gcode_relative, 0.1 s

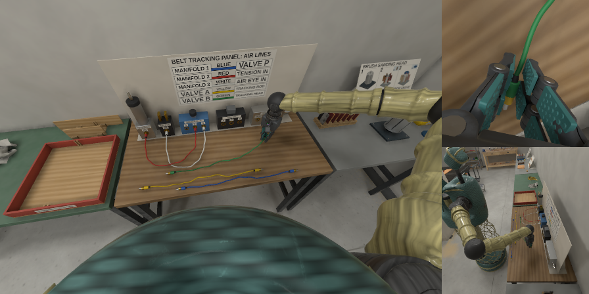R 702 -278 84, 1 -1 -100, 70 71 0, 13. Base. Head -3 53. Camera 125 -4 773, 60 -3 -80, -5 -100 0

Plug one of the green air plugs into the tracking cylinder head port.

G91 G1 X9.2 Y1.7 Z0.6 A0.0 B0.2 C5.5 S0.1
